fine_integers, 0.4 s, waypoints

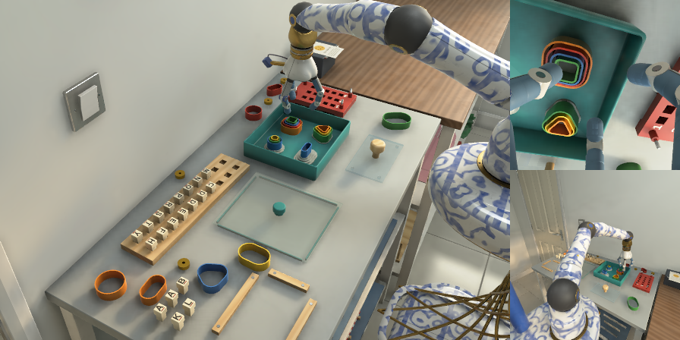R 628 -25 75, 0 -1 -100, -26 -97 1, 66, tips 0 -41 147, 35 20 146, -36 21 147. Base. Camera 132 1133 864, 37 -68 -64, -87 -49 2
62824,-2544,7461,31046,-4091,34,6619,0,-4122,14682,3515,2045,14644,-3593,2058,14707,0,0,0

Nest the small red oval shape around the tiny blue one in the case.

62793,-2629,7462,31064,-4092,35,6679,0,-4143,14685,3537,2070,14647,-3593,2131,14712,-41,-5731,-4
